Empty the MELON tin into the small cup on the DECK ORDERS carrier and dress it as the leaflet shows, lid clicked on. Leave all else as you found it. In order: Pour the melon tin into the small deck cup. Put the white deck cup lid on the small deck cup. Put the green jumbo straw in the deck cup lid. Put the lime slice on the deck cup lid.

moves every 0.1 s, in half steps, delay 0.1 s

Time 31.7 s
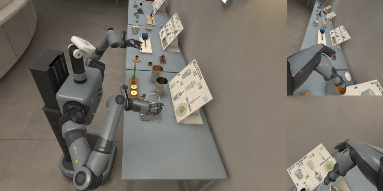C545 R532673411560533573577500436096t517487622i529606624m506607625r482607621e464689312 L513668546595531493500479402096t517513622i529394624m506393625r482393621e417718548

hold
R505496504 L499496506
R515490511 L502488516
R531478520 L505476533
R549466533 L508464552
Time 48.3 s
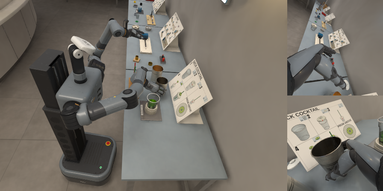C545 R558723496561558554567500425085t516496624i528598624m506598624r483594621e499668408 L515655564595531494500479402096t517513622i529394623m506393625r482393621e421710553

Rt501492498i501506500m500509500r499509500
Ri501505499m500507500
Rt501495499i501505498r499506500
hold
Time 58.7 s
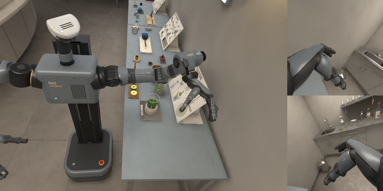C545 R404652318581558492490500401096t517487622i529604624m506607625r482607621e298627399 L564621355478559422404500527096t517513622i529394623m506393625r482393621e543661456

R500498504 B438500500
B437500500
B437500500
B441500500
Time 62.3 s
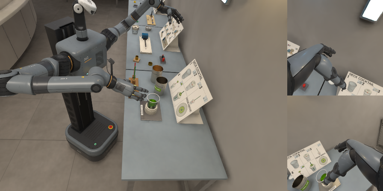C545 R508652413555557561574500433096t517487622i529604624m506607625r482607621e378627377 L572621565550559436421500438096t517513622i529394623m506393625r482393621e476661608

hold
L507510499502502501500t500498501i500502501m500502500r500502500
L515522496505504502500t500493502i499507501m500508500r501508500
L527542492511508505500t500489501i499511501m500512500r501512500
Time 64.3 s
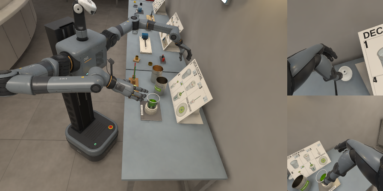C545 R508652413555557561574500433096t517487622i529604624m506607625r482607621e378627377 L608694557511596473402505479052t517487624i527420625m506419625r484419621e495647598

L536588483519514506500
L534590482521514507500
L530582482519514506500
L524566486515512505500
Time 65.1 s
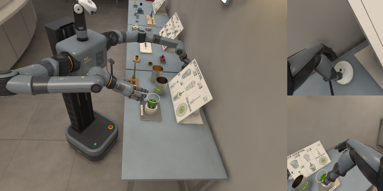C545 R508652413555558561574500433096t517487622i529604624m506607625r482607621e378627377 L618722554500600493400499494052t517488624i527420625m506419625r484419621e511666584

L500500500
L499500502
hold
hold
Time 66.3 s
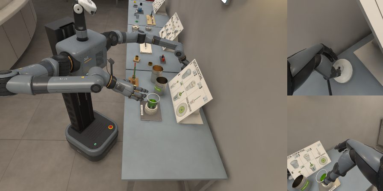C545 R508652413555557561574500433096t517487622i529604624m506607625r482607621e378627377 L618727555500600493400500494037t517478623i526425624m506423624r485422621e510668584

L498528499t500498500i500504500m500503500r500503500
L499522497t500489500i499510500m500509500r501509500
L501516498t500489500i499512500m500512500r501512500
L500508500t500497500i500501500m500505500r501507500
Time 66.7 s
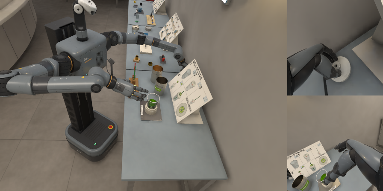C545 R508652413555557561574500433096t517487622i529604624m506607625r482607621e378627377 L618733555500600493400500494032t517477624i526431625m506428625r485428621e510671583

Lt501485496i500505498m500503498
Lt503471490i499512496m500507497
L500508500t504463484i499518493m500511496
Lt504466486
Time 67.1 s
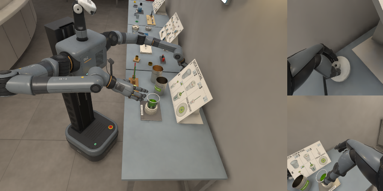C545 R508652413555557561574500433096t517487622i529604624m506607625r482607621e378627377 L618732555501600493400501494026t517473623i525433624m506428624r486433621e510671583

Lt505466485i498521492m500512497r500503500
Li498522492m500512498
Lt506466486e503490499
Le507478499
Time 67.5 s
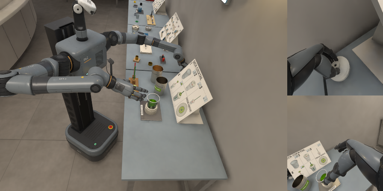C545 R508652413555557561574500433096t517487622i529604624m506607625r482607621e378627377 L618732555502600493400501494023t516472622i525434624m506430623r486436621e510671583

Le510470498
Le508472497
Le508472497
L498510499e509472495
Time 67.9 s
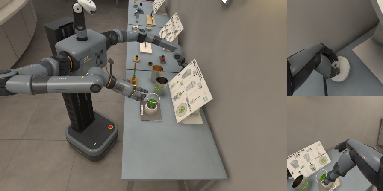C545 R508652413555557561574500433096t517487622i529604624m506607625r482607621e378627377 L618732555502600493400501494023t516472623i525434624m506430623r486436621e512665583

Le510474493
Le510474491
L499510497e508482492
L499510497501502503500e510484491
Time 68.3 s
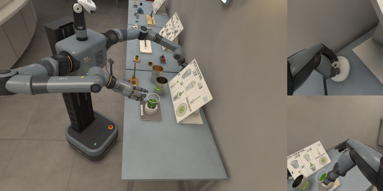C545 R508652413555557561574500433096t517487622i529604624m506607625r482607621e378627377 L618732555502600493400501494023t516472623i525434624m506430623r486436621e513658582

Le510482491
L500508500498502504500e508478491
L500496500t507465485
L498480499
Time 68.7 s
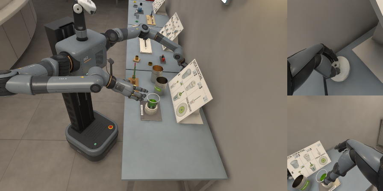C545 R508652413555557561574500433096t517487622i529604624m506607625r482607621e378627377 L618732555502600493400501495023t516472623i525434624m506430624r486436621e515653581

L495448498
L491416500
L481398498
L473390497
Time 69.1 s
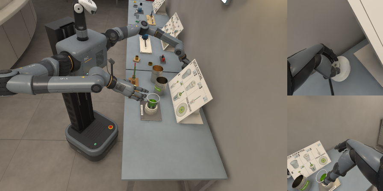C545 R508652413555557561574500433096t517487622i529604624m506607625r482607621e378627377 L617720555501600493400500495023t516471623i525433624m506431624r486436621e513647583

L467392496
R502500501 L464394493
L458396486t507467486i498522492m500509497
L454396480
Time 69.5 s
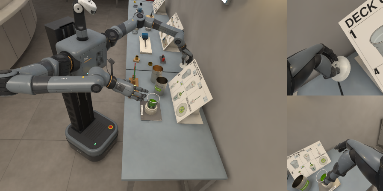C545 R508652413555557561574500433096t517487622i529604624m506607625r482607621e378627377 L610697553501600493400501495023t516471623i525433624m506431624r486436621e505637589

L448400475502500501500
R498500499 L446404468
R498500499 L443412460
L440416454
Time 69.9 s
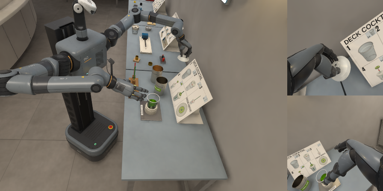C545 R508652413555557561574500433096t517487622i529604624m506607625r482607621e378627377 L599676547501600493400501494023t517471623i525433624m506431624r486436621e498630592

L436424448
L434430441
L433440433
L433450425t506468486
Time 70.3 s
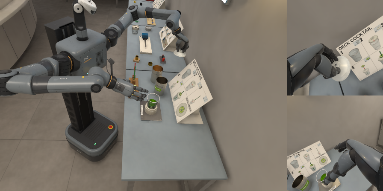C545 R508652413555557561574500433096t517487622i529604624m506607625r482607621e378627377 L585660535501600493400501494023t517471623i525433624m506431624r486436621e493626594

L431462417
L433474414
L437486409
L439496405e546504466
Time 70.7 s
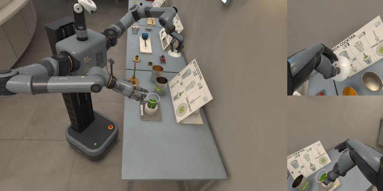C545 R508652413555557561574500433096t517487622i529604624m506607625r482607621e378627377 L571653517501600493400500495023t517471623i525433624m506431624r486436621e497626592

L443506407e546500459
L443514405
L448524405
L450530404e554504436
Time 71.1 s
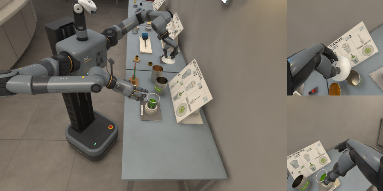C545 R508652413555557561574500433096t517487622i529604624m506607625r482607621e378627377 L559654496500600493400500495023t517471623i525433624m506431624r486436621e507627583

L454538406500500500500e551502429
L458544407e548504421
L460550408
L463554411
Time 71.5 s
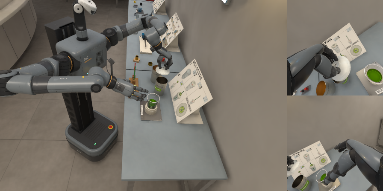C545 R508652413555558561574500433096t517487622i529604624m506607625r482607621e378627377 L549663475500600493400500495023t517471623i525433624m506431624r486436621e519628567

L467560416
L470566419
L475568432
L480564445
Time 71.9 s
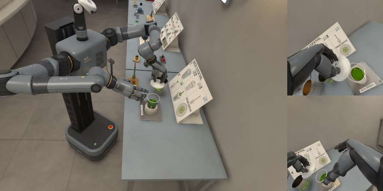C545 R508652413555558561574500433096t517487622i529604624m506607625r482607621e378627377 L542677457500600493400499495023t517471623i525433624m506431624r486436621e527632549

L489546467
L494528484
L497514497
Lt506469487i498523491
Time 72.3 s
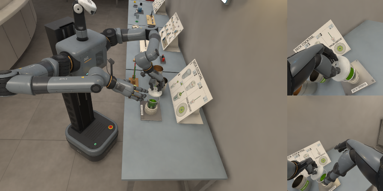C545 R508652413555557561574500433096t517487622i529604624m506607625r482607621e378627377 L540686450500600493400499495023t517471623i525433624m506431624r486436621e529636540

L500498500501500498500
hold
hold
hold
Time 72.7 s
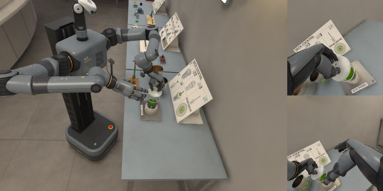C545 R508652413555557561574500433096t517487622i529604624m506607625r482607621e378627377 L540686450500600493400500495023t518471623i525433624m506431624r486436621e529636540

hold
hold
L499512497503500497500
L498526495507500494500
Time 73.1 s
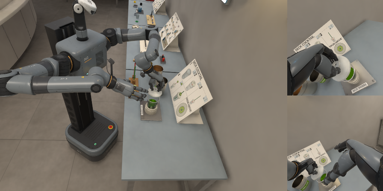C545 R508652413555557561574500433096t517487622i529604624m506607625r482607621e378627377 L540686450501600493400500495023t518471623i525433624m506431624r486436621e529636540

L497538492509500495500
L499542493509500495500
L497538497506500496500
L498532499
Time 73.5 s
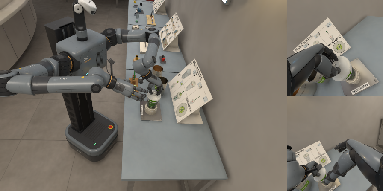C545 R508652413555557561574500433096t517487622i529604624m506607625r482607621e378627377 L540694449504600500400504495023t518471623i525433624m506431624r486436621e529638535

L499524502
L502518501
L500516500
L500518500
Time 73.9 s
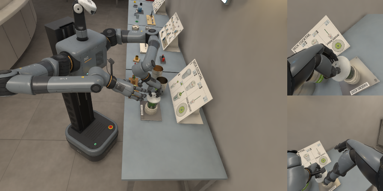C545 R508652413555557561574500433096t517487622i529604624m506607625r482607621e378627377 L540699449505600500400505495023t518471623i525433624m506431624r486436621e530640534

L500522500
L500524500t505468487i498524491m500509498
L502524501t504466485i498521493m500510497
hold
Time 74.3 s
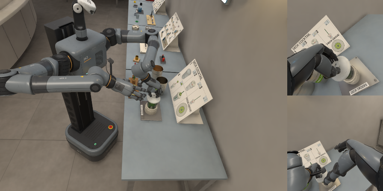C545 R507652414555557561574500433096t517487622i529604624m506607625r482607621e378627377 L539699449505600499400505495023t517471623i525433624m506431624r486436621e530641534

hold
L502514501
L502506501
L502496501
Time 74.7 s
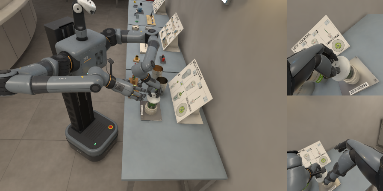C545 R507652413555557561574500433096t517487622i529604624m506607625r482607621e378627377 L539699449505600500400505495023t517471622i525432625m506430624r486436621e530641534

L502490501
L499488502
Lt506468486
hold
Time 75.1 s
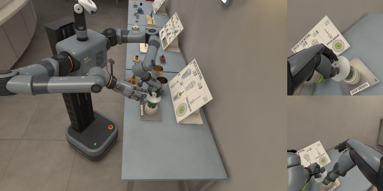C545 R508652413555557561574500433096t517487622i529604624m506607625r482607621e378627377 L539698449505600500400505495022t515470622i525432625m506430624r486436621e530640534

hold
Lt507469487i498521493
hold
hold
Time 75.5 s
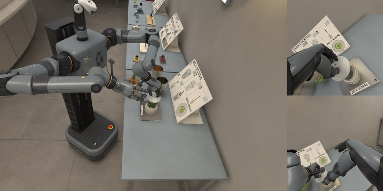C545 R508652413555557561574500433096t517487622i529604624m506607625r482607621e378627377 L539698449505600500400505495022t515470622i525432625m506430624r486436621e530640534

hold
hold
hold
hold
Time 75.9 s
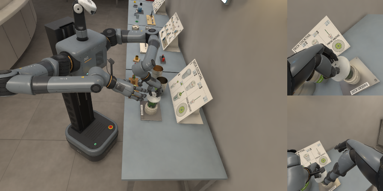C545 R508652413555557561574500433096t517487622i529604624m506607625r482607621e378627377 L539698449505600500400505495022t516470622i525432625m506430624r486436621e530640534

hold
L497504501496500498500
L496508500495500498500t505476491i499516495m500508497
Lt502492498i500505499m500503499
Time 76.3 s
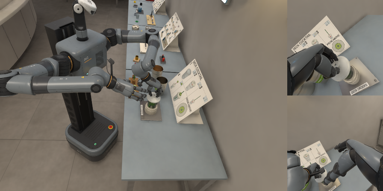C545 R508652413555557561574500433096t517487622i529604624m506607625r482607621e378627377 L539699449505600498400505495022t516470622i525432625m506430624r486436621e530640535

L498502499498500499500t500501500i500499500m500499500r500499500
Lt500501500i500499500r500498500
Lt500501500i500498500m500498500r500497500
Lt500501500i500498500m500498500r500497500
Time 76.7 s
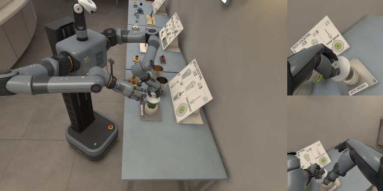C545 R508652413555557561574500433096t517487622i529604624m506607625r482607621e378627377 L539699449506600497400506495027t516473623i526430625m506429624r486435621e530641535

Lt500507500i500495500m500494500r499493500
Lt500511500i501493500m500492500r499489500
Lt501509501m500494500
Lm500499500
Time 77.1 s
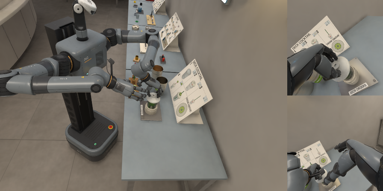C545 R508652413555557561574500433096t517487622i529604624m506607625r482607621e378627377 L539699449506600497400506495042t516481623i526424625m506421625r485425621e530641535

Lm500502500
hold
hold
L500486500
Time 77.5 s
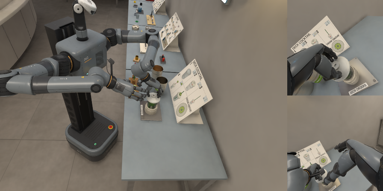C545 R508652413555557561574500433096t517487622i529604624m506607625r482607621e378627377 L539699449506600497400506495045t517484624i526422625m506422625r485422621e530641535

R499500502t499503501i500498501m500497500r500497500 L501470503t500503500i500498500m500498500r500498500
R499504513497498501500t499508502i499492501m500491500r501492500 L503448508496498498500t500508500i501492500m500492500r499492500
R500508530492496503500t500511501i499489500m500488500r501489500 L507432518490494498500t500513500i501487500m500487500r499487500
R501516557486492507500t500510501i499489500m500488500r501489500 L524430545483488495500t500516500i502484500m500484500r499484500
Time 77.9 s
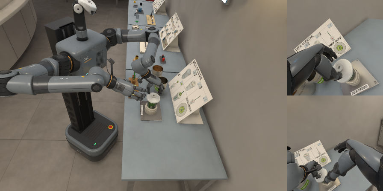C545 R508653415554559560575500434090t517492623i528598625m506601625r483601621e379627377 L540691450507600495400507493055t517489624i527417625m506417625r484417621e529638536

R499524581481490509500t500512500i499490500m500488500r501489500 L538444572475484493500t500518499i502484500m500483500r498483500
R502530599477488512500t500512500i499488500m500488500r501489500 L550458590471482492500t500516498i501488499m500484500r499487500
R503532606475486513500t500511500i499490500m500488500r501489500 L554470596471482492500i501491498m500489500r499491500
R501534607473486512500t500511500i499490500m500488500r501489500 L554478596471482492500r499494499
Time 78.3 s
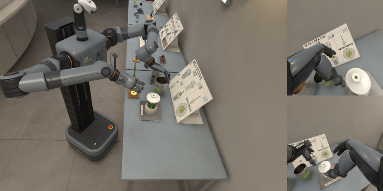C545 R508659433544571555580496440060t517507624i527583625m506585625r484586621e389625374 L548679465514596478403510480096t516510623i529398625m506396625r482397622e525634555

R499534602475488513500t500510500i500495500m500495500r500495500e612472508 L552484591471482492500
R498534604475486513500t500503500i500496500m500495500r500495500e622468521 L552490591471482492500
R499534607475486513500t500502500r500496500e628468537 L553494593471482492500
R501534607475486513500t500501500i500497500m500499500e630470553 L554498596472482490500
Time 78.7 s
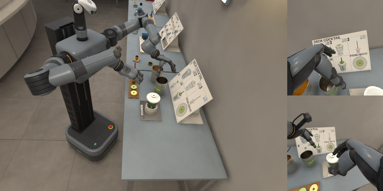C545 R507667455532584544587494450043t517516624i526576625m506576625r485578621e413620376 L560676485525588460407510465096t517513622i529394623m506393625r482393621e512631580

R501534607473486512500t501511498i499493498m500497499e629470570 L554500596472482490500
R499536607475486513500t500501500i500499500m500499500e621472584 L553502593471482492500
R499536607475486513500t500499500i500502500m500500501 L555504594471482492500
R499536607475486513500m500501501 L555506594471482492500
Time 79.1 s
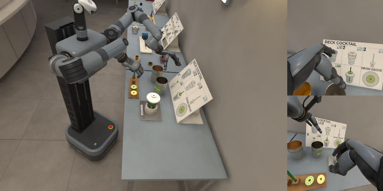C545 R507675478519594530592494461036t517521623i526572624m506574624r485575621e441614390 L572676505537576446413507451096t517513622i529394623m506393625r482393621e493627594

R501536607475486513500m500501500 L553508593471482492500
R500538609475484513500 L547508582475482491500
R499536607475484513500 L538506567479486493500
R499532596478486510500 L526504546486490496500
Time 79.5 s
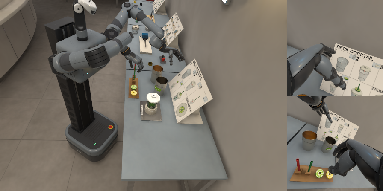C545 R507683501507599512596497472040t517518623i526575625m506575625r485575621e460611415 L583677523549562438421502439096t517513622i529394623m506393625r482393621e482623598

R499528582483490508500 L515500526493494497500
R498518554489492506500 L505500509
R499510528494496504500
R500504511
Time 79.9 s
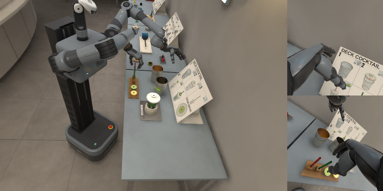C545 R507688517500600500598500479040t517518623i526575625m506575625r485575621e467614437 L586677529552557437423500437096t517513622i529394623m506393625r482393621e480623599

hold
hold
hold
hold
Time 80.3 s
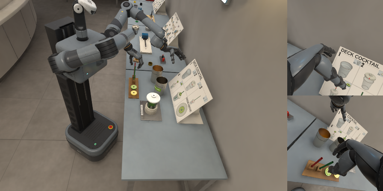C545 R507689517500600500598500479040t517518624i526575625m506575625r485575621e467614439 L586677528552558437423500436096t517513622i529394623m506393625r482393621e480623599

R501510498t500506500i500495500m500495500r501494500
R501522498t500510500i499490500
R501528498t500505500i500495500m500495500r501494500
R503528499t500504500i500495500m500495500r501494500
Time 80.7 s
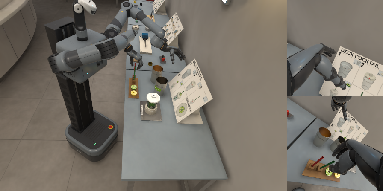C545 R507692517500600500598500479028t517525624i525568625m506571625r485570621e468615439 L586677528552558437423500436096t517513622i529394623m506393625r482393621e480623599

R500524500t500503500i500495500m500495500r501494500
R500520500m500495500r501494500
R500512500t500504500i500495500m500495500r501494500
Rt499504500i500495500m500495500r501494500
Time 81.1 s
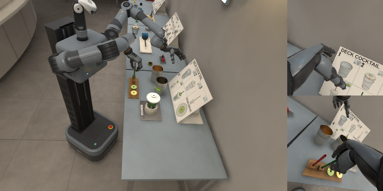C545 R507697517500600500598500479019t517528624i525563625m506565625r486563621e469617440 L586677528552558437423500436096t517513622i529394623m506393625r482393621e480623599

Rt499504500i500495500m500495500r501494499
Rt500504500i499495500m500495500r501494499
Rt500505500i499495500m500495500r501494500
Rt500505500i499494500m500494500
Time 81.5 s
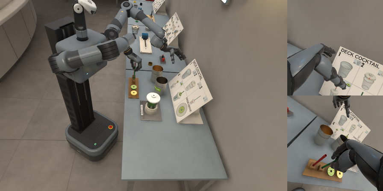C545 R507697517500600500598500479008t517533624i524557625m506559625r487555621e469617440 L586677528552558437423500436096t517513622i529394623m506393625r482393621e480623599

Rt500505500m500494500
Rt500505500m500495500
R498498499t500503499i500498499m500499499r500496500
R498488499t501506497i500496498m500499498
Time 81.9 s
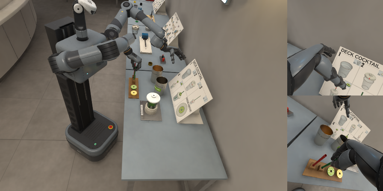C545 R507697517500600500598500479000t517537624i524553625m506553626r487552621e469617440 L586677528552558437423500436096t517513622i529394623m506393625r482393621e480623599

R500474500t501510496i499494497m500498497
R500454500i499494498
R502440496m500497499
R507434484r500499500
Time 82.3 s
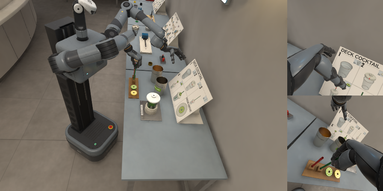C545 R507689517500600500598500479000t517540623i524550624m506555624r487548621e468615439 L586677528552558437423500436096t517513622i529394623m506393625r482393621e480623599

R517432466498498499500
R527438444499498497500
R534442428499500497500
R537446420
